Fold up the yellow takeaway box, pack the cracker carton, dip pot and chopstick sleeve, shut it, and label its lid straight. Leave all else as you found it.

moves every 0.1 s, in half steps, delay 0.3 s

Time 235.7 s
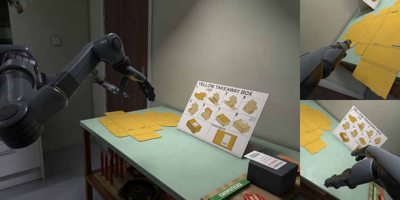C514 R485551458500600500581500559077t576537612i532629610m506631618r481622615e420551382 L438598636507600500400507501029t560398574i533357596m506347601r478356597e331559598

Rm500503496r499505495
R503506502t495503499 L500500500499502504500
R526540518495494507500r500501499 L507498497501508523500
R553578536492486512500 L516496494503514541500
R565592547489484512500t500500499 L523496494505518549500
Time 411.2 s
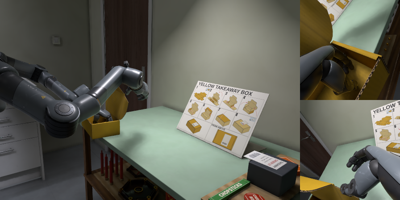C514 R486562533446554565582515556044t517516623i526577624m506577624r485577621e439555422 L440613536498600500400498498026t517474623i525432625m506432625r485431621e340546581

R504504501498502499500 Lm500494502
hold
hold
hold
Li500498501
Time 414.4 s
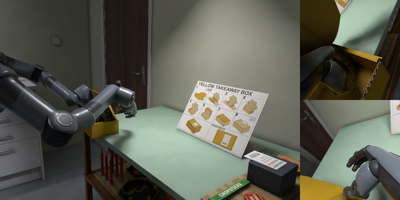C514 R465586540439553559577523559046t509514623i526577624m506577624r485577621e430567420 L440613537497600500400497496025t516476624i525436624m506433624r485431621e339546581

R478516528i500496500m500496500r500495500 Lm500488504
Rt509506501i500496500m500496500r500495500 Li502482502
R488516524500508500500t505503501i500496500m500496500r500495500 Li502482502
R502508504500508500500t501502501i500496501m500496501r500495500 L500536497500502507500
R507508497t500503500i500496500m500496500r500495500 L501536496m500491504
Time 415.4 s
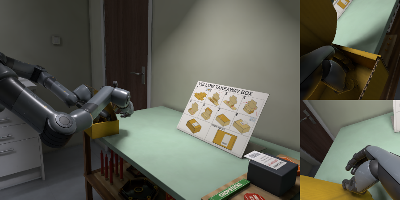C514 R461587544441553561579523557019t517528623i525564625m506564625r486562621e429569421 L440613536499600500400499497025t518473624i526431625m506430625r485431621e340546580

R504506508t500503501i499494500m500495500r500494500 Lt499502500i501487502
R503506507t500505500i499494500m500495500r501494500
Rt500506500i499494500m500495500 L496536499m500493503
R504504505t499506500m500495500 Lt500499500i501487501m500494503
R505504503t499505500i500497499 Lt500499500i501488501
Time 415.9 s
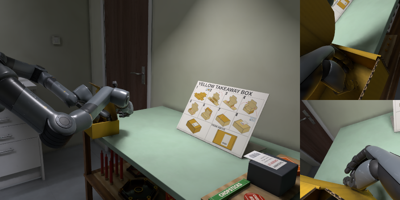C514 R461587545441553561580523556005t517535624i524556625m506556625r487554621e429570421 L440613536499600500400499498027t517475624i526431625m506431625r485431621e340546581

Rt500506498i500495498m500498499
Rt501511496i499493497m500496498
Rt501509497i500494498 Lm500495503
Rt501503499i500497499m500499500 Li501489501
Rm500499500
Lm500496503
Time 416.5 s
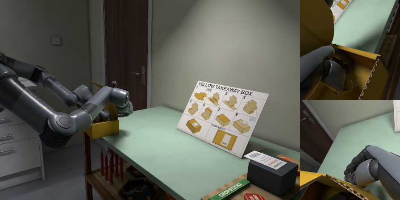C514 R460587545441553561580523556000t516541623i524552625m506551625r487552621e429570421 L440613536499600500400499498027t517474624i526431625m506430625r485431621e340546581

Li501490501
Rt501503499i500498499 Lm500496502
hold
Lm500497502
R508506503 Li501491501
R520506509501496498500t500496500i500504501m500506501r499506501
R534506514502492497500t500484501i501515501m500515501r499513501 Lt501500500m500498502
R540506516502490497500t501480501i502523500m500524500r498523500
R539508515501492496500t500480500m500519500 Lt501501500i501492501
R536508511501494496500i501511499m500512499r499510499 Lm500499502
R533506508501494498500r500505499
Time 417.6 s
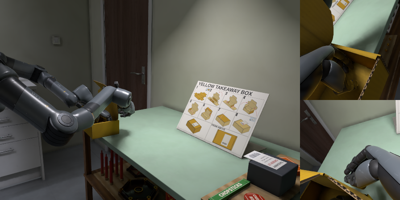C514 R464587547440553560577521560013t517532624i525561626m506561625r486561622e431568426 L440613536499600500400499498027t517474624i526431625m506430625r485431621e340546581

R530504506 Li501492501
R528504502 Li501493501
R528506495 Lm500499502
R528504488 Lm500500502
R531504480500500500500
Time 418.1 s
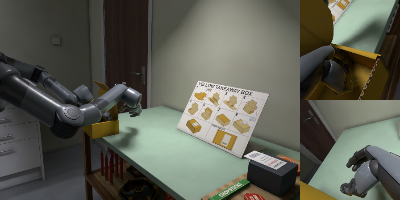C514 R471588549438554557575518564044t516516624i526577625m506577624r485577621e433565431 L440613536499600500400499498027t517475624i526431625m506431625r485431621e339546581

R530506477
R526506477 Li501493501
R523506477 Lm500500502
R518504478e504492483 Li501494501
R514504480
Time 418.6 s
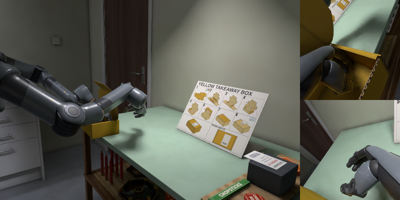C514 R478588544438554557575518564044t516516624i526577625m506577624r485577621e434564430 L440613536499600500400499498027t517475624i526431625m506431625r485431621e339546581

R511504481 Lt500499500m500500502
R509504484 Lm500500502
R507504490
Lm500501502
hold
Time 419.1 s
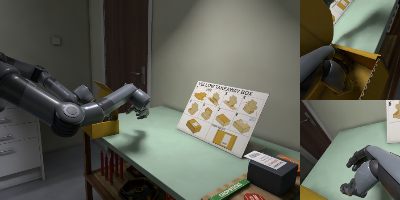C514 R480588538438554557575518564044t516516624i526577625m506577624r485577621e434563426 L440613536499600500400499498027t517475624i525432625m506431625r485431621e340546581

hold
R488494489513500477500
R468486476527500458500 L494538501
R460488470525500464500 L493538500t500498500
R464496475514498480500
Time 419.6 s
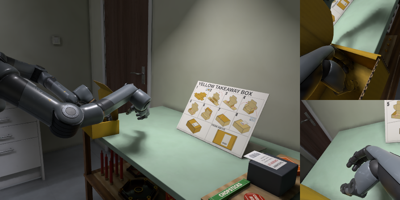C514 R479587537442556559576511565044t516516624i526577625m506577624r485578621e433564422 L440613536499600500400499498027t517475624i525432625m506432625r485431621e340546581

R466504482 Lt500498500i501494501
R464510485502500501500
R463510487 Lm500501501
R464510489
R463508501t501497500 Lt500497499
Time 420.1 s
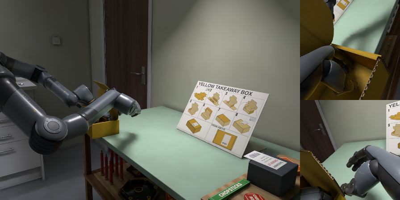C514 R469585530453559566576489564043t516517624i526577625m506577624r485578621e425570408 L440613536499600500400499498027t517475624i525432625m506432625r485431621e340546581

R463508508t501495500
R476506510
Rt502494501 Lt500500501i501494500
Lt500501500
Lt500502500
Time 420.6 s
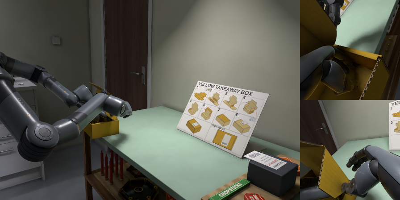C514 R459586529453559566576489564043t516518623i526577625m506577624r485578621e421572404 L440613536500600500400500498024t517473623i525432625m506432625r485431621e339546581

hold
Lt500503501
R491504516501500498500t501499500
R474504533503502495500 Lt500504501
R474502552505502496500t501500500
R480504564504502498500 Lt500505501
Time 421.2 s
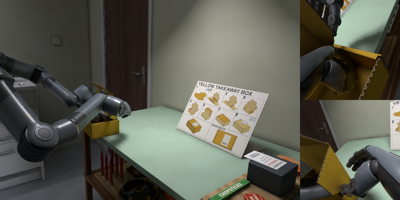C514 R459586530453559566576489564046t517515624i526577625m506577624r485578621e420573405 L440613536500600500400500498024t517472623i525432624m506431624r485431621e339546581

R490508556t504502500 Lt499506501i500497501
R489514536t507508500
Rt505506500 Lt499506501
R500508507502502501500t504506500 Li500497501
Rt504507501
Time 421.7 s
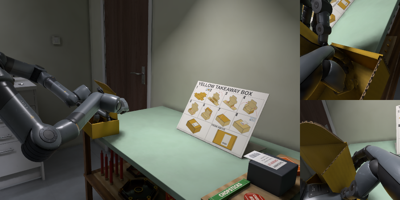C514 R455585540454559567575486564047t516514623i526577625m506577624r485578621e420576412 L440613536499600498400499497024t518473623i526431624m506433624r485431621e339546581

Lt498506502i500497502m500498503
Rt503504500i500499500m500499500r500499500
R499510512t501502500i500495500m500495500r500495500
R501510513t500501500 Lt498507501i500497501m500497502
R501510513t500501500i500495500m500495500r500495500 Lm500496502
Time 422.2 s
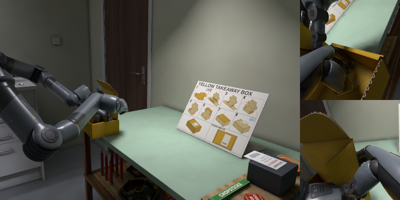C514 R455585540454559567576486564047t517514624i526577625m506577624r485577621e420576412 L440613536499600498400499497024t517473624i525432625m506434624r485431621e339546581

R501512513i500495500m500495500r500495500
R503512514t501502500i500495500m500496500r500495500 Lt498508500m500495502
R503514514t501502500i500495500m500495500r500495500 Li500497500
R501514513i500501500m500495500r500495500 Lt498508500
R501514513t501503500m500495500r500495500 Lm500494502
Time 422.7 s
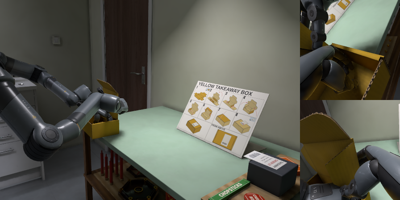C514 R455585541454558567576486564042t516511623i526570625m506570624r485570621e421576413 L440613536499600498400499497024t517473624i525432625m506434625r485431621e339546581

R501514513500504500500m500495500r500495500 L492538497t498505501
R503514514m500495500r500495500
Rm500495500r500495500 Lm500494503
R503514514m500495500r500495500 Lt498505501i500499501
R503514514503504499500m500495500r500495500 Lm500494503
